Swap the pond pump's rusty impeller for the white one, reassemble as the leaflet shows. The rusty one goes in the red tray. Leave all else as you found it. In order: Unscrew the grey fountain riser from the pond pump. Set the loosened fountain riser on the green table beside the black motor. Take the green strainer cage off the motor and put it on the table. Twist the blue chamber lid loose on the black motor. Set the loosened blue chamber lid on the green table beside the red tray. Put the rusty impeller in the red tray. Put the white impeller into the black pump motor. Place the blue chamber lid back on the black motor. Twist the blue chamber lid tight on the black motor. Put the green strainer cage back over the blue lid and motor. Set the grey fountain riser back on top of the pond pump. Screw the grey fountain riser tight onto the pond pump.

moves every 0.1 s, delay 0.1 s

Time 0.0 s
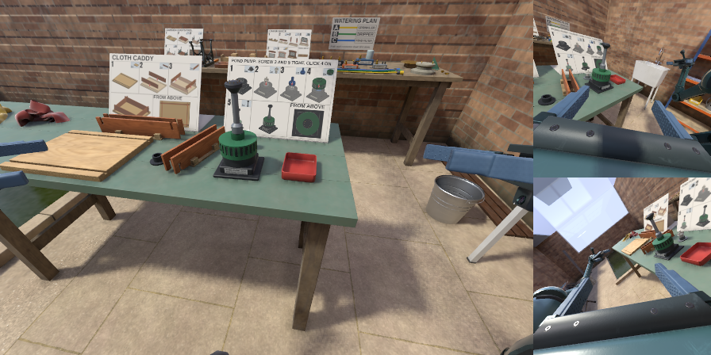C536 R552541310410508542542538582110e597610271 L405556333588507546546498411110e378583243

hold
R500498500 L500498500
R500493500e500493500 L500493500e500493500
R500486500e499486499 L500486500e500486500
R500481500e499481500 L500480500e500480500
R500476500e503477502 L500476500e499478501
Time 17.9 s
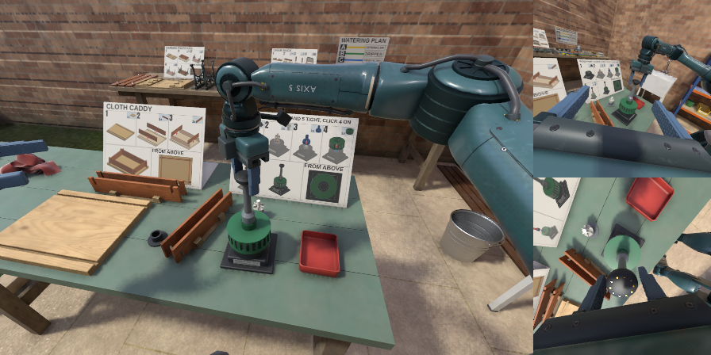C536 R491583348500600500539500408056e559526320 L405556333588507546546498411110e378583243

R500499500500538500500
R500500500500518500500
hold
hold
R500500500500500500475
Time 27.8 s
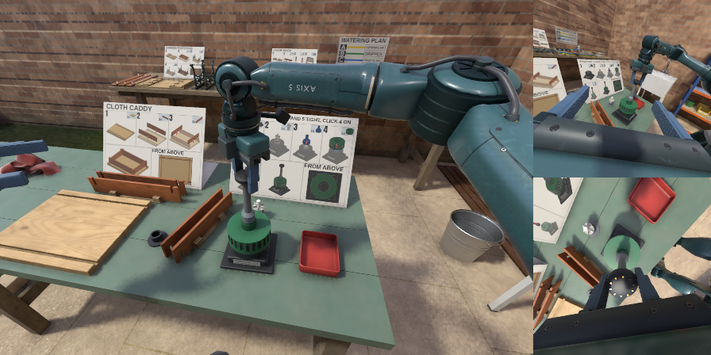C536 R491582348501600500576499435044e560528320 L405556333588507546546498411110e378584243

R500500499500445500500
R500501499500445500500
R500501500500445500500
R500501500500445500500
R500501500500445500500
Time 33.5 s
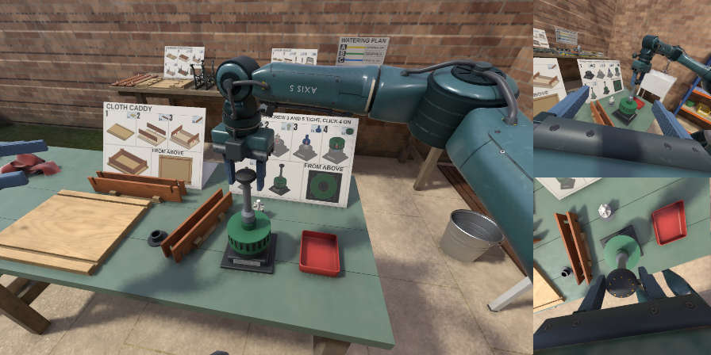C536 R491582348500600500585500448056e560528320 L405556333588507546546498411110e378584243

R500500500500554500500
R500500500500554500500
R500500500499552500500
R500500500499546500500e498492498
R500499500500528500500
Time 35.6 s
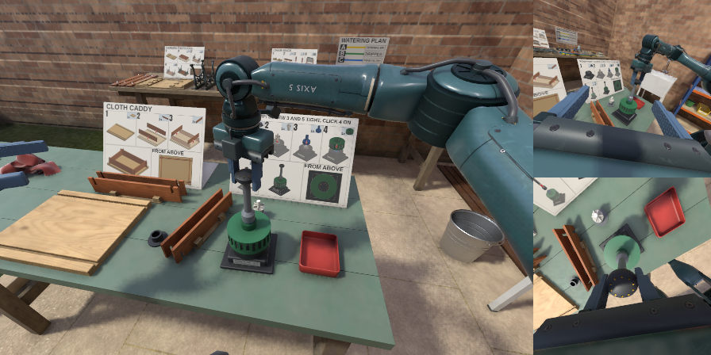C536 R491582348501600500595499468044e560529320 L405556333588507546546498411110e379584243

R500498499500445500500
R500498499500446500500
R500497499500451500500
R500497499500459500500
R500498500500476500500
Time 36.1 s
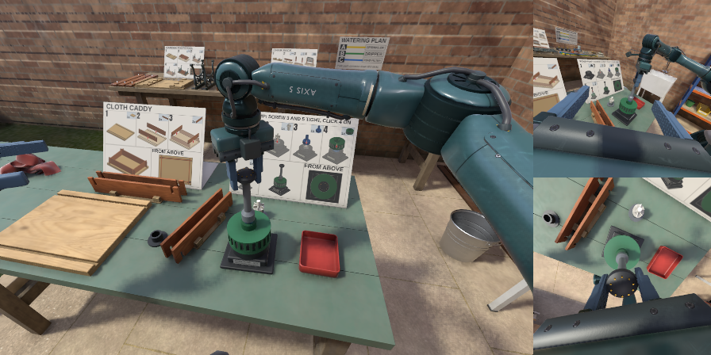C536 R491581348501600500581499558044e560532321 L405556333588507546546498411110e378584243

R500500500499492500500
hold
hold
R500494499
R499487499
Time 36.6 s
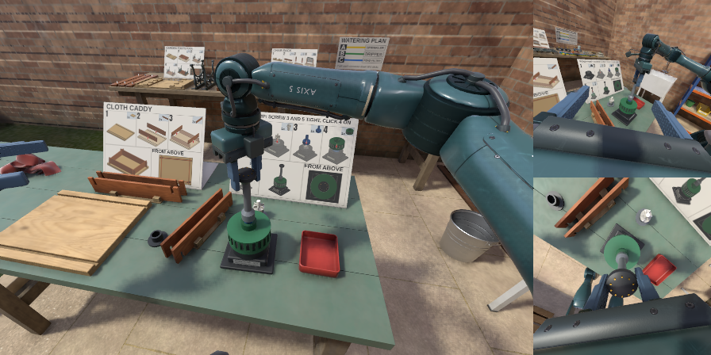C536 R491580348501600500577500564044e560531321 L405556333588507546546498411110e378584243

R496478498500499500500
R490475495500498500500
R475488488500497500500
R462508481500497500500
R457522479500497500500
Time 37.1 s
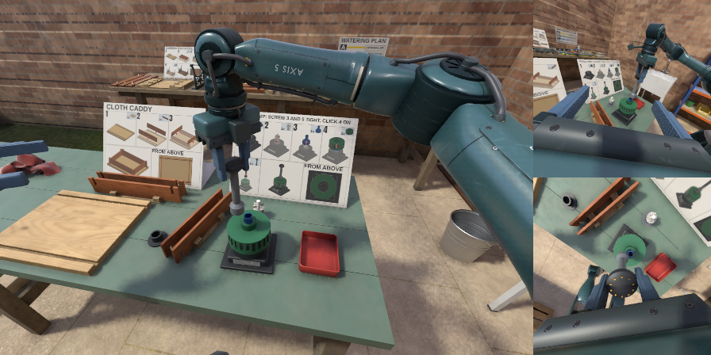C536 R480574343501600499574500567044e551528320 L405556333588507546546498411110e378584243

R458529479500496500500
R462535481500496501500
R467540484500497501500
R476546488500497500500
R484550492501496500500
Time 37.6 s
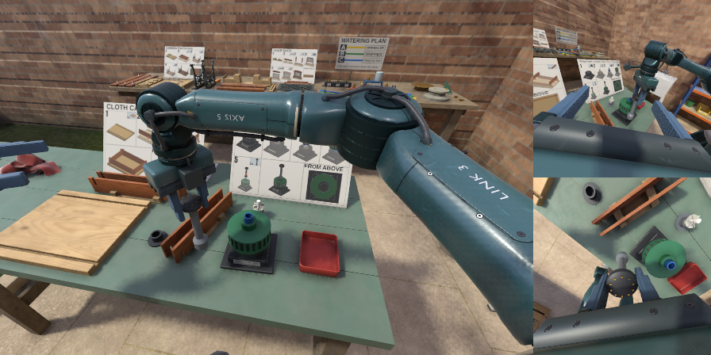C536 R462592334501600499570500571044e537536319 L405556333588507546546498411110e379584243

R492549495501496501500
R497543498500497501500
R500532500
R500521500
R500510500
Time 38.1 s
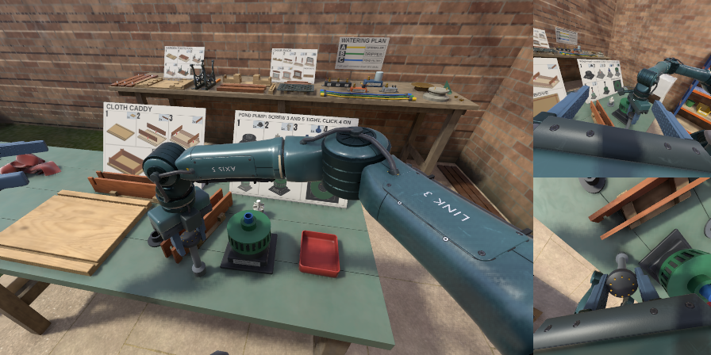C536 R459615332500600500567500575044e532549319 L405556333588507546547498412110e379584243

hold
hold
R501505500500500500522
hold
hold
R500499500
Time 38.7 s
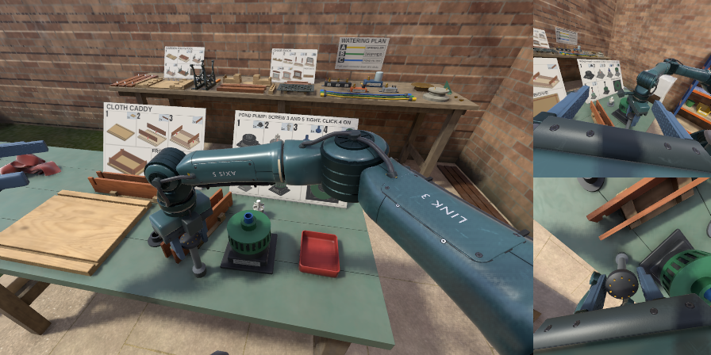C536 R459616332500600500567500575060e532549318 L405556333588507546546498411110e379584243

hold
hold
R500498501
R499489501501501502500
R499478501503503504500e508485503
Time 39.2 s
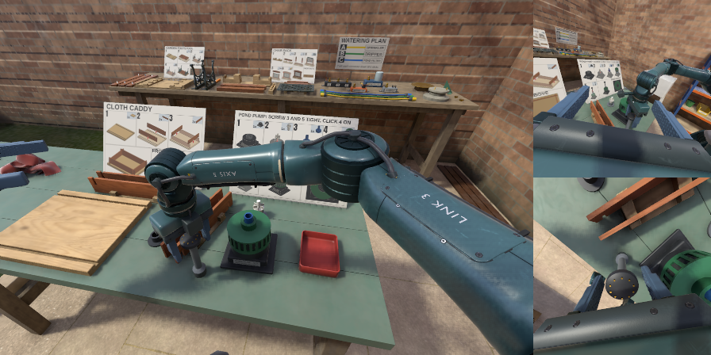C536 R459615332500600500567500575066e533548319 L405556333588507546546498411110e379584243

R501466502506505505500e515476503 Le500501500
R507459505508507507494e523472504
R522466510508507508500
R538477516508507508500
R548488519509508508500
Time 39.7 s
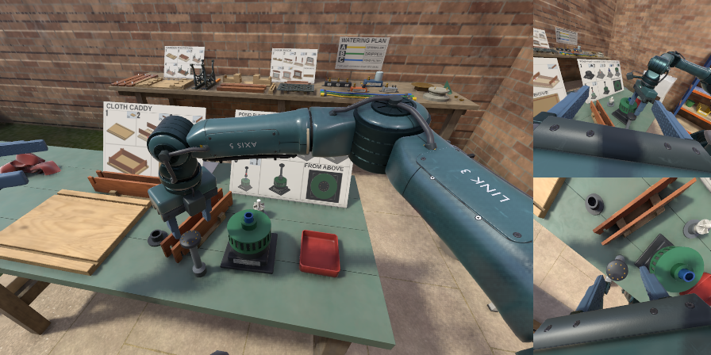C536 R466597336488598514574500567060e550536322 L405556333588507546546498411110e379583243

R549492520510508508500
R547496519509507507500
R542501517509506506500
R528509511507505504500
R513515505504504503500
